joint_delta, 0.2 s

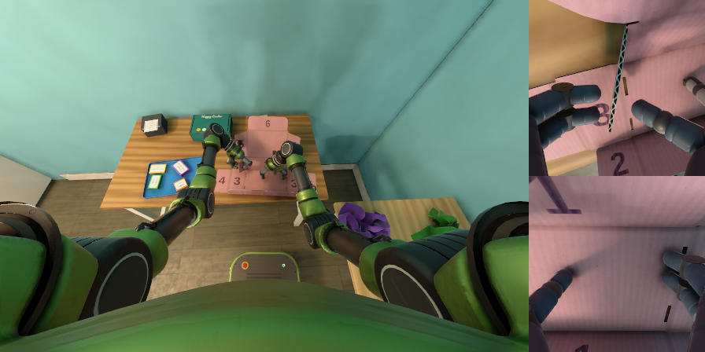R joints -12 17 77 39 -88 100, 557 -48 18, 0 -1 -100, 6 -100 1, 92, tips 0 -55 145, 12 54 146, -12 54 146. L joints 0 30 59 50 -107 80, 593 120 50, -13 -18 -97, -31 -93 21, 27, tips 0 22 128, 12 -22 130, -12 -23 130. Torso joints 640. Base. Head 0 61. Camera 98 1 848, 49 0 -87, 0 -100 0

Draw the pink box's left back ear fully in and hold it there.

R500498490498508492501t500500500i500499501m500503500 L491494494485511524493t500497501i500504501m500503501 B500500500 E499500
